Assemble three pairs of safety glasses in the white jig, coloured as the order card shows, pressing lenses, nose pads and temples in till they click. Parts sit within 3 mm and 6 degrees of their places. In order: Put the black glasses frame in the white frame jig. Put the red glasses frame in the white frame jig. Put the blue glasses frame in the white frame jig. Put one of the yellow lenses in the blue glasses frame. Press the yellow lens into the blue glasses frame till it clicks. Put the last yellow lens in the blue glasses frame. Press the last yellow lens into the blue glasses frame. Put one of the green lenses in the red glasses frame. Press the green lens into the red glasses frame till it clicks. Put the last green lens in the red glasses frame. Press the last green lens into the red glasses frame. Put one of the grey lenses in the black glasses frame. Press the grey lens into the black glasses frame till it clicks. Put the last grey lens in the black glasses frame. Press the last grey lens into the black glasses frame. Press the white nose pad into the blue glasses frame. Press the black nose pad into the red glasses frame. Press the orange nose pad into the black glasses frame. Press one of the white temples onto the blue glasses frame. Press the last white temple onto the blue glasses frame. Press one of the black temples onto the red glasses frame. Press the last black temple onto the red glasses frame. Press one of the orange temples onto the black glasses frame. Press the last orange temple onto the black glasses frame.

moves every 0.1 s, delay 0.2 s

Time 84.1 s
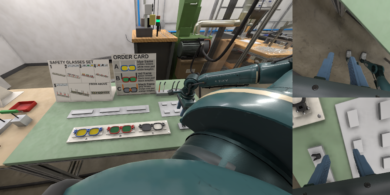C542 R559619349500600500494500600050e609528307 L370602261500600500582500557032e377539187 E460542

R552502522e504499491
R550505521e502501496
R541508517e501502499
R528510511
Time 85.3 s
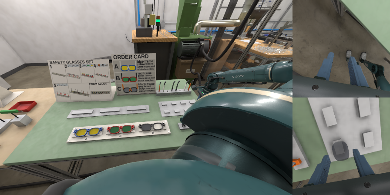C542 R594622362500600500495500600050e611526303 L370602261500600500582500557032e377539187 E460542

R500508500
hold
R500501500
R500501500500500500482
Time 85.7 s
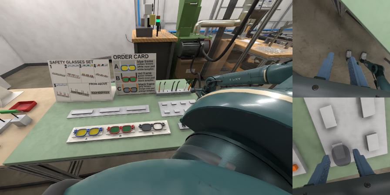C542 R594627362500600500496500600050e611527305 L370602261500600500582500557032e377539187 E460542

hold
hold
hold
hold
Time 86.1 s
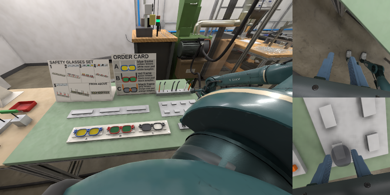C542 R594628362500600500496500600038e611528305 L370602261500600500582500557032e377539187 E460542

hold
R500495500500500500493
R498490499
R487484494
R474481488500500500504
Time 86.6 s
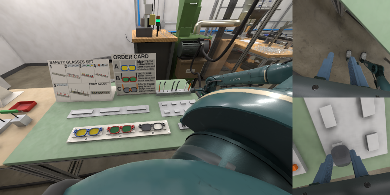C542 R594627362500600500496500600037e611527305 L370602261500600500582500557032e377539187 E460542

R462484482499499500500
R456491478e501499498
R453496477
R451499477500499501500
